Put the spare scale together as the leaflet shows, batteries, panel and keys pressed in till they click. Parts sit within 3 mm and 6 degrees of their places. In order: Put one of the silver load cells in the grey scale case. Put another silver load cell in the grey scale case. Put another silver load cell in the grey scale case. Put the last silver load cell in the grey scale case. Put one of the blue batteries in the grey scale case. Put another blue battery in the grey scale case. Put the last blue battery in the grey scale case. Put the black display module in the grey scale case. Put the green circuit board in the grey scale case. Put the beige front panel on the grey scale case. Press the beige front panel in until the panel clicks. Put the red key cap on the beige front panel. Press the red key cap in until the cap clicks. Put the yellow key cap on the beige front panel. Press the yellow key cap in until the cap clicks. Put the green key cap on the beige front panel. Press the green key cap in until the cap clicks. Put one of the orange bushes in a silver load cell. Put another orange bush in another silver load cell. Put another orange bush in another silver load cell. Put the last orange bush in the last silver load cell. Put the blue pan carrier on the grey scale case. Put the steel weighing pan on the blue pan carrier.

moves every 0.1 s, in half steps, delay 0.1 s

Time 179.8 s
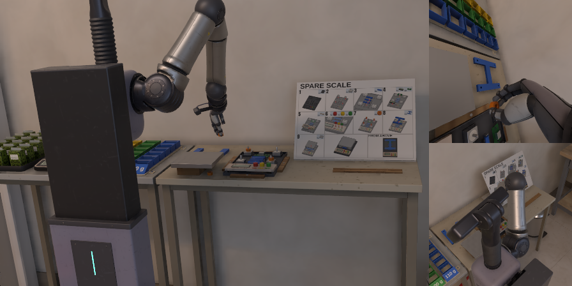C515 R499610692519598505479500598011t513528604i520551605m505553605r492536547e499502630

R569584490
R544572494
R524548497t500508498m500494498
Rt500506498i499498500m500495498
hold
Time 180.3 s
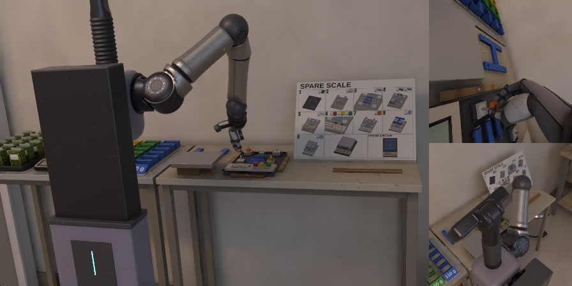C515 R513625689519598504479500598011t513528604i520550605m505552605r492537547e513517629

Ri500499500r500499501
hold
hold
R496504498
R495510497
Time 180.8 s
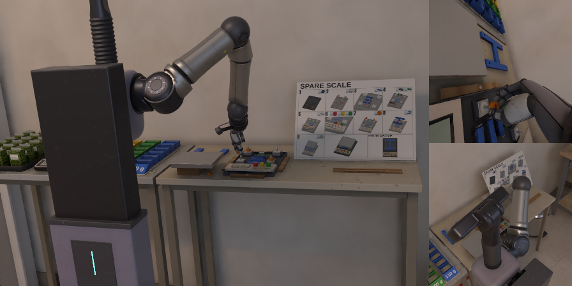C515 R514626689519598504479500598012t513527604i520551605m506552605r492536547e514518630

R495516497
R496520498
R498522499
R497522501
R497514501
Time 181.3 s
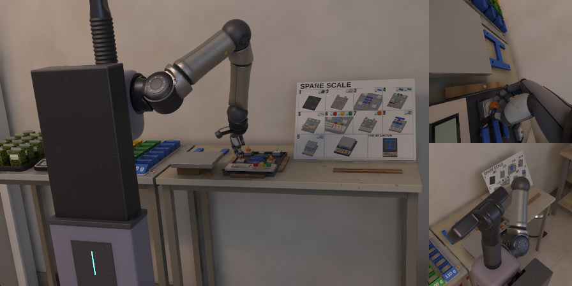C515 R513630689519598504479500598012t513527604i520551605m506552605r492536547e515520631

hold
hold
Rt501507498i499498499
hold
hold
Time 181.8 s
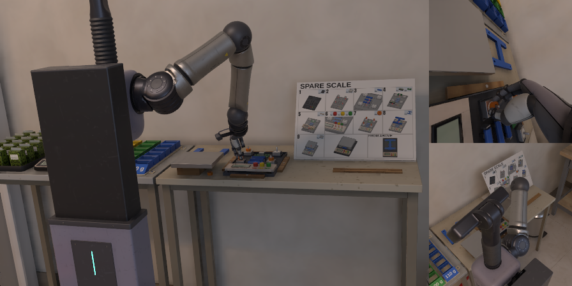C515 R513631689519598504479500598012t513527604i520551605m506552605r492536547e515521632

Rt501509497i500497499m499494498
Rt501510497i500496499e489492517
Rt501511497r500501499e476486532
Ri499495499m500493497e463478548
Re456480556
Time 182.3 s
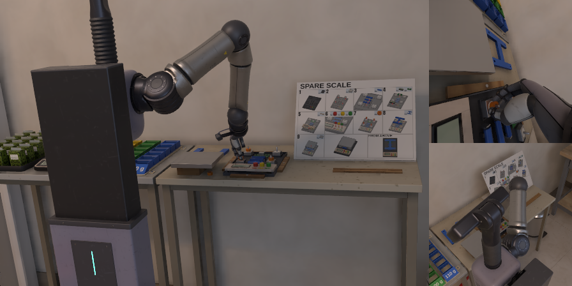C515 R513631689519598504479500598011t514528604i520551605m505552605r492536547e514520634

Rt500510497i499496499e448482563
Rt500508498i499497499m500494498e440484570
Rt500507498i499498499m500495498e430488576
Rt500505499m500496499e424494577
R497500501t500502500i500499500m500499500
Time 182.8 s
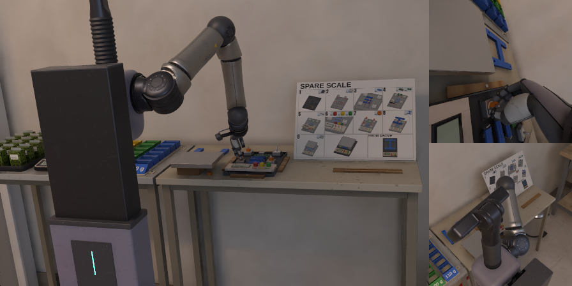C515 R513631689519598504479500598011t514527604i519551605m505552605r492537547e504517646

R497502501t500500499i501500500m500501500e464504537
Rt500499499i500502500m500502499
Rt500497500i500504500m500503500
R498492499t500496500i500505500m500504500
R496480498t500489500i500514500m500511500r500498503
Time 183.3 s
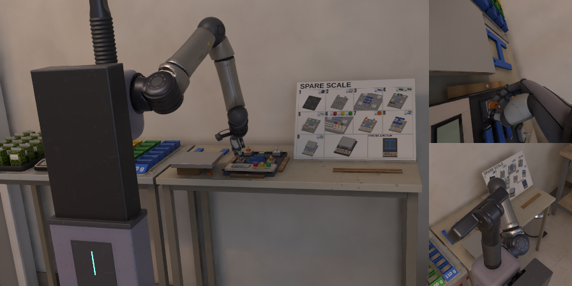C515 R513632689519598504479500598016t514525604i520552605m505554605r492537547e496517654

R487458495504496505500t500482500i500522500m500518500r500497505
R474438488508490511500t499476500i500525500m500523500r500498506
R456432481515482519500i500517500r500499505
R440438472518474526500r500500504
R429458467522470530500
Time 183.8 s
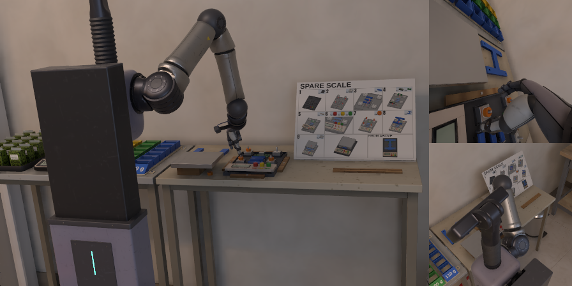C515 R509623688513599510474494596066t513500605i520580605m505579606r492534553e497511647

R426478465524468531500r500500502
R428494468522470530500
R437504473520474527500
R455504483513482518500
R473504490508490511500
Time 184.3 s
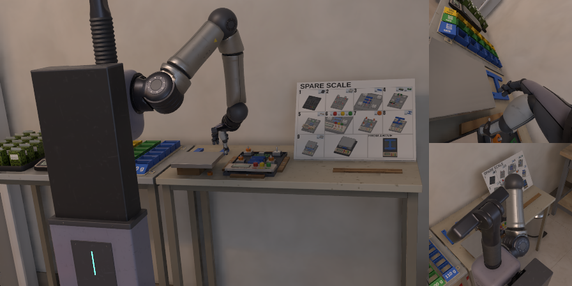C515 R495619682490596525458474587070t512498604i520581605m505580605r492534555e505511636

hold
hold
hold
hold
R494516503
R489530508
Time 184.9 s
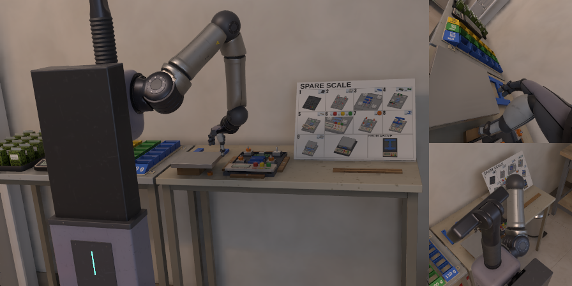C515 R493620681486595527457470585070t512498604i520581605m505580605r492534555e507513636

R485532510
R485524510
R481512510
R473504508
R465500511
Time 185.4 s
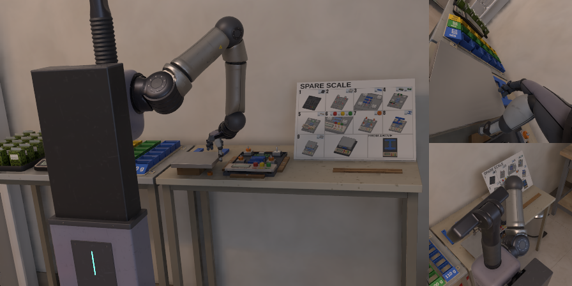C515 R491625683486595527457470585070t512498604i520581605m505580605r492534555e510517638

R457498513
R451500515
R449500514
R455500512t501501500
R464498508
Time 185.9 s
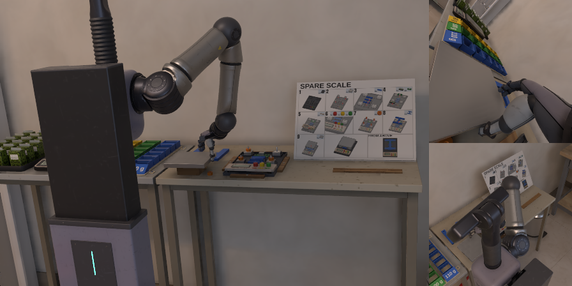C515 R483625686487596526457470585070t512497604i520581605m505580605r492534555e508518641

R477498506
Rt501501501
R498494499
R507488495
R513472489t501502500
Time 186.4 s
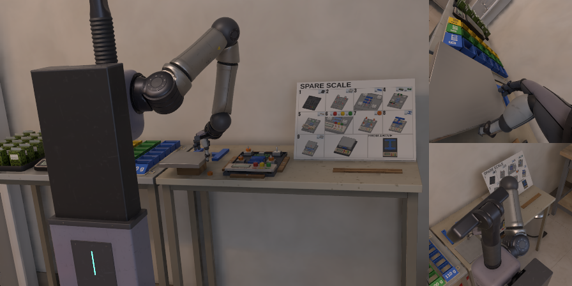C515 R479624686487595527457470585070t512498605i520581605m505580605r492534555e507518643

R515460485t500501500
R511464488t500500499
R505476491
hold
hold
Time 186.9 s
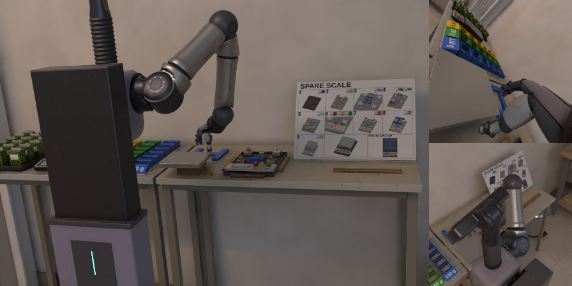C515 R482619684487595527457470585069t513499604i520581605m505580605r492534555e506513638

hold
hold
R502496483511500506500
R507494465522500510500
R512496448533500515500
R513500439538500518500e568558441
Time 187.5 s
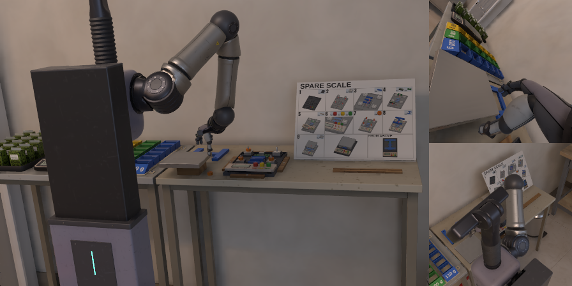C515 R482618683485594530458466584069t513499604i520581605m505580605r492534555e508513636

R510516439539500521500e574580442
R508530443539500521500
R507544454533500518500
R506546467526500514500
R503536481518500509500
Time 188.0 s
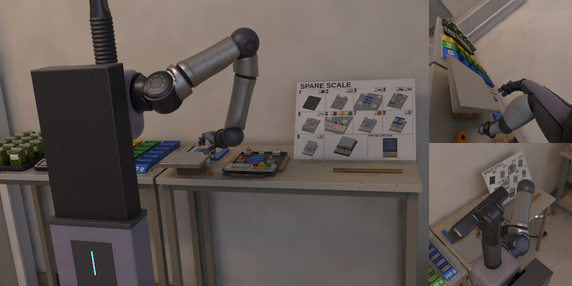C515 R484621672473580553464441572069t513499604i520581605m505580605r492534555e521528626

hold
hold
hold
hold
hold
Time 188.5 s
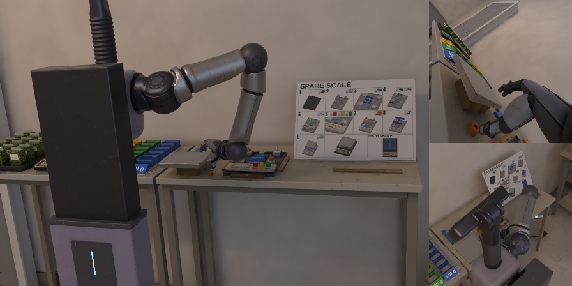C515 R485626670470575559466434567069t513499604i520581605m505580605r492534555e525538622

R491504513499500497500
R486510526
R483512532
R485514528
R490514519
R493516510
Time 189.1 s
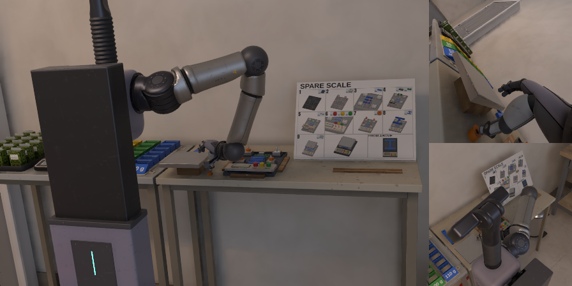C515 R483627674470575559466434567069t513499604i520581605m505580605r492534555e526540623

R495512504
R498508504
R501504507t500497500
R502504513
R503502515t500494500
